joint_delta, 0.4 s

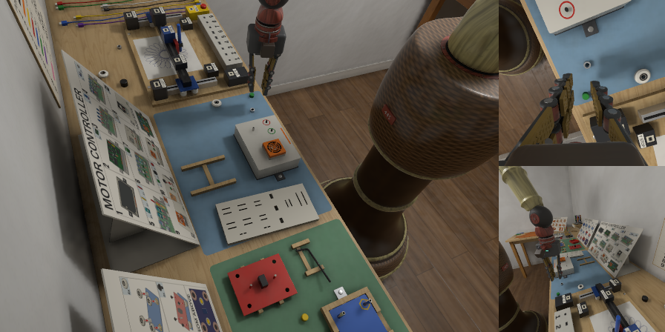R joints 20 30 31 95 2 24 -101, 540 -176 87, 1 1 -100, 98 -18 0, 25. Torso joints 378. Base. Camera 839 538 755, -24 -54 -81, -96 27 10

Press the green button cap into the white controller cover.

R539549508462482478522500 B500500500
